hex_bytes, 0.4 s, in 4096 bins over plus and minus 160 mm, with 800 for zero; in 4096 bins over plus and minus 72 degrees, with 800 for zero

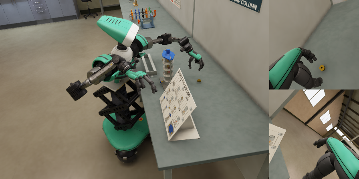R -3 597 803, 25 85 -47, 67 -50 -55, 96, tips 15 -10 123, 24 103 125, 6 103 125, -10 40 66, -22 39 59. L 382 813 1348, -3 100 -8, -89 0 46, 54, tips 15 -12 124, 24 -81 125, 7 -82 125, -10 -40 66, -21 -39 60. Base. Camera 1740, -6 58 81, 99 11 0

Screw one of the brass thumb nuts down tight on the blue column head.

80080080080080080000080080080080080080080080080080080080080080080078568CACE8017956D16FC800800800800800800800800800800800800800800800800800800
